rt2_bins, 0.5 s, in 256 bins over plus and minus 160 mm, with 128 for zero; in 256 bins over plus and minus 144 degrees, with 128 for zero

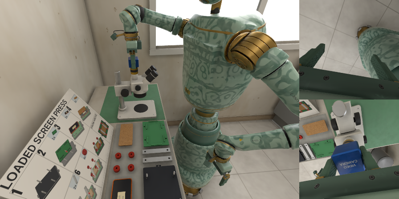R 439 -76 1066, 0 1 -100, -18 -98 -1, 51. L 137 337 624, 0 0 -100, 0 -100 0, 110. Base. Camera 536 637 1340, -20 -80 -57, -97 25 -2

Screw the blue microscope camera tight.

0 127 128 128 128 128 73 158 128 128 128 128 128 128 0 128 128 128
